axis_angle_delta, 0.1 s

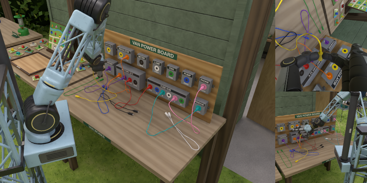R 426 569 236, 26 71 -66, 5 67 74, 6, tips 0 -18 158, 30 104 173, 0 12 160, -30 93 177. Base. Camera 178 -888 985, 29 79 -54, 94 -34 1

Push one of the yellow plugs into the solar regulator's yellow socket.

position: 0.3 0.2 0.2; rotation: 0.48 0.01 0.87 2.3; gripper: 0.0; thumb: 0.0 1.2 -0.7; index: 0.0 0.3 -0.1; middle: 0.0 -1.9 -1.2; ring: 0.0 0.1 -0.1
base: 0.0 0.0 0.0
